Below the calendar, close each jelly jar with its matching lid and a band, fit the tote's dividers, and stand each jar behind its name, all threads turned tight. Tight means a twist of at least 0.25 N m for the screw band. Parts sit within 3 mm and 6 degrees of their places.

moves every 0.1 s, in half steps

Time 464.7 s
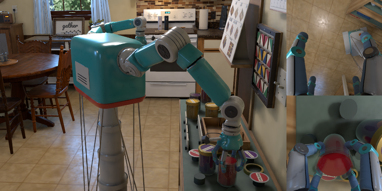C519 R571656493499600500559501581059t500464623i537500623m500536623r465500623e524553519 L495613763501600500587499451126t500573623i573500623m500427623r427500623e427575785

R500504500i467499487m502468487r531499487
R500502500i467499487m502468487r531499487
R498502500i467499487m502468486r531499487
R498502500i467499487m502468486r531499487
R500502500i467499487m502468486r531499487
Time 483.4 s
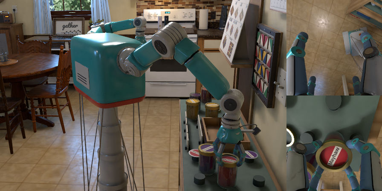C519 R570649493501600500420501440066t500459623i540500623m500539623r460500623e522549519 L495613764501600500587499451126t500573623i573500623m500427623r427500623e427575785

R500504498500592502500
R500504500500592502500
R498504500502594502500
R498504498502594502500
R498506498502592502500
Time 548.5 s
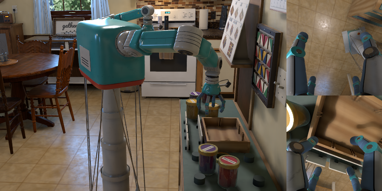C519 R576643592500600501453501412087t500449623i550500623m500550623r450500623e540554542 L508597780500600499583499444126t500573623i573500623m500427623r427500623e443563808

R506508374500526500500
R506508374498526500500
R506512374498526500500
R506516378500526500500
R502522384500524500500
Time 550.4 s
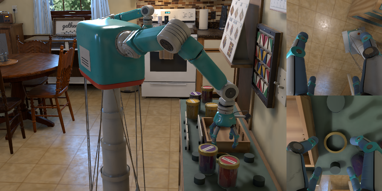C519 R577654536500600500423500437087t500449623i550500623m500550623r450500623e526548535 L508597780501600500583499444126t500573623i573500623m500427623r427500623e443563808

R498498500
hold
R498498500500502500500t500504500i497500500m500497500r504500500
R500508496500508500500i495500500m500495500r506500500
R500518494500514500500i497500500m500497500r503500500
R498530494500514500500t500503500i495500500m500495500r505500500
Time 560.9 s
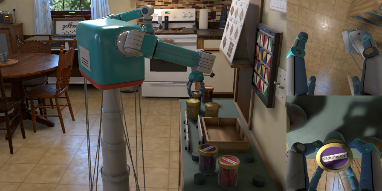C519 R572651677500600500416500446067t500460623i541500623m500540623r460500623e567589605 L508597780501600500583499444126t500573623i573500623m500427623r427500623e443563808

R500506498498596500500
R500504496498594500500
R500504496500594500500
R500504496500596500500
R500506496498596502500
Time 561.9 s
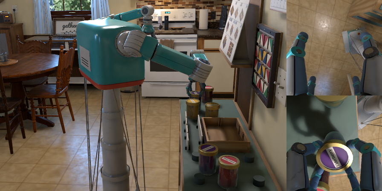C519 R572651677500600500460500592067t500460623i541500623m500540623r461500623e563598605 L508597780501600500583499444126t500573623i573500623m500427623r427500623e443563808

R498504498498516500500
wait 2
R500498500500500500500t500508499i489499498m500488498r511499498
Rt500502500i497500500m500497500r503500500
Rt500499500i501500500m500501500r499500500
Rt500498500i502500500m500502500r498500500
Rt500497500i503500500m500503500r497500500
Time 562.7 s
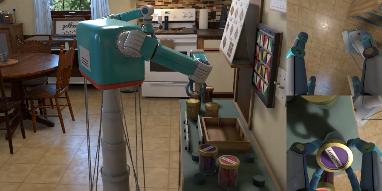C519 R572651677501600500467501594071t500458623i543500623m500542623r459500623e563599605 L508597780501600500583499444126t500573623i573500623m500427623r427500623e443563808

R498498498t500496500i503500500m500504500r496500500
Rt500497500i503500500m500503500
Ri501500500
R498498500500490500500r498500500
R498500498500456502500
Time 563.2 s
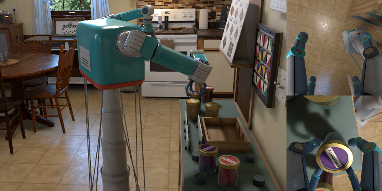C519 R572651677500600500460501592077t500455623i545500623m500545623r455500623e563599605 L508597780501600500583499444126t500573623i573500623m500427623r427500623e443563808

R498502498500422502500
R500500498500406500500
R498496500502402500500
R498494500502400500500
R498496500500400500500
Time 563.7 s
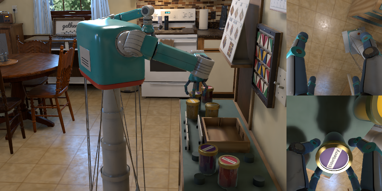C519 R572651677500600500403500526077t500455623i545500623m500545623r455500623e565594605 L508597780501600500583499444126t500573623i573500623m500427623r427500623e443563808

R498496500500402500500
R498496500502402500500
R500496498502400500500
R500494498500400498500
R498496500500400498500
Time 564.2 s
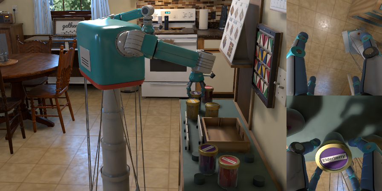C519 R572651677500600500422500437077t500455623i545500623m500545623r455500623e567589605 L508597780501600500583499444126t500573623i573500623m500427623r427500623e443563808

R498496502500402500500
R498496500500402500500
R498494500502400500500
R498496500502400500500
R498496498500406500500
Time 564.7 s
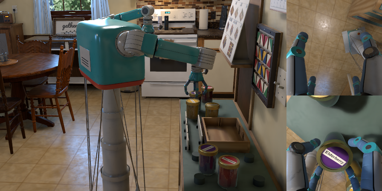C519 R572651677500600500504500400077t500455623i545500623m500545623r455500623e568584606 L508597780501600500583499444126t500573623i573500623m500427623r427500623e443563808

R498496498500414500500
R500496500500432500500t500505500i495500500m500495500r505500500
R498498500500462500500
R498498500t500505500i495500500m500495500r505500500
Rt500505500i495500500m500495500r505500500
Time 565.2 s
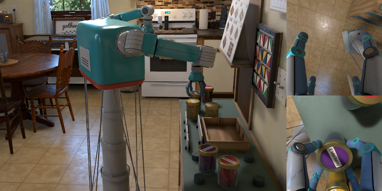C519 R572651677500600500543500410069t500460623i541500623m500542623r458500623e568582606 L508597780501600500583499444126t500573623i573500623m500427623r427500623e443563808

Rt500501500i499500500m500498500r502500500
Rt500508498i488500498m500487498r512500498
Rt500516497i478500495m500477495r523500495
Rt500520495i472500492m500471492r529500492
hold
Rr527500492
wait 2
R498498498500512500500
R500502498500548500500
R500508498500580500500
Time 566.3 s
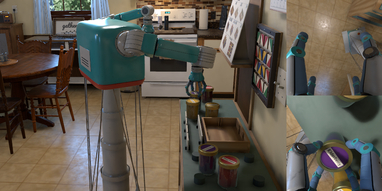C519 R572651677500600500520500402066t500461623i539500623m500540623r460500623e568583606 L508597780501600500583499444126t500573623i573500623m500427623r427500623e443563808

R500514498500592500500
R500516498498594500500
R500516498498596502500
R500518496500596502500
R500518496498594500500
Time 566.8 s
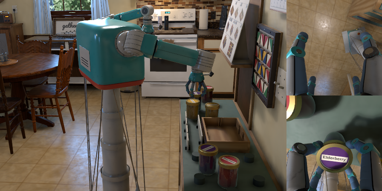C519 R572651677500600501437501422066t500461623i539500622m500540623r460500623e567587605 L507597780501600500583499444126t500573623i573500623m500427623r427500623e443563808

R500518496498594500500
R500520496498596502500
R500520496498596502500
R500520494498596502500
R498518494498596500500
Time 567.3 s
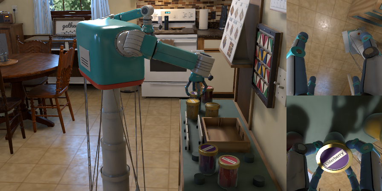C519 R572652677500600501400500500066t500461623i539500622m500540623r460500623e566591605 L507597780501600500583499444126t500573623i573500623m500427623r427500623e443563808

R498518494498596500500
R498520494498596502500
R498520494498594502500
R498520494498596502500
R498520494498596502500
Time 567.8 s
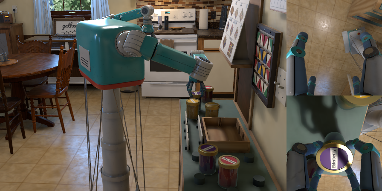C519 R572652677501600500437500577066t500461623i539500622m500540623r460500623e564596605 L507597780501600500583499444126t500573623i573500623m500427623r427500623e443563808

R498520494500594502500
R496520494500564502500
R500498500500478500500
hold
hold
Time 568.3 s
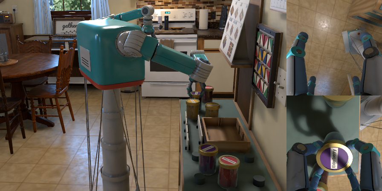C519 R572652677501600500449500586066t500461623i539500623m500540623r460500623e563598605 L508597780501600500583499444126t500573623i573500623m500427623r427500623e443563808

R498500500500500500500
hold
Rt500512497i482500496m500482496r518500496
Rt500503500i496500500m500495500r504500500
Rt500499500i501500500m500501500r499500500
Rt500498500i502500500m500502500r498500500
Rt500497500i503500500m500503500r497500500
Rt500495500i505500500m500505500r495500500
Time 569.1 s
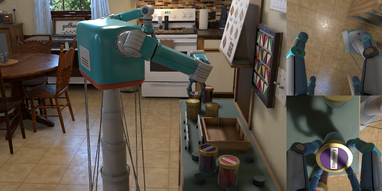C519 R572652677501600500450500586071t500458623i542500623m500543623r458500623e563598605 L508597780501600500583499444126t500573623i573500623m500427623r427500623e443563808

Rt500493500i506500500m500506500r494500500
Rt500495500m500504500r496500500
hold
hold
R498492500
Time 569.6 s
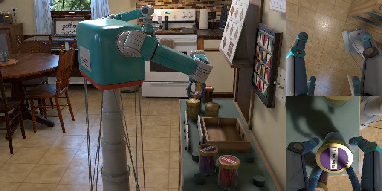C519 R572652677501600500450500586082t500452623i548500623m500547623r453500623e563598605 L508597780501600500583499444126t500573623i573500623m500427623r427500623e443563808

R498478500
R498462496500492500500
R496448488500472500500
R492444474500452500500t500506500i494500500m500494500r506500500
R484452450500436500500t500512500i487500500m500488500r512500500
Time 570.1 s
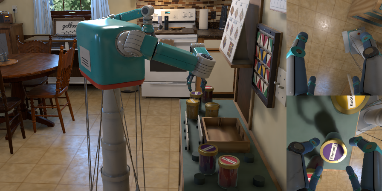C519 R571641673501600501429500570077t500455623i546500623m500545623r455500623e565592602 L508597780501600499583499444126t500573623i573500623m500427623r427500623e443563808

R476466424498428500500t500512500m500488500r512500500
R470484402498426500500t500512500i488500500m500488500r512500500
R464498390500426500500t500512500i488500500m500488500r512500500
R456506388500426500500t500502500i498500500m500497500r502500500
R450512390500428500500t500507498i490500497m500489497r510500497
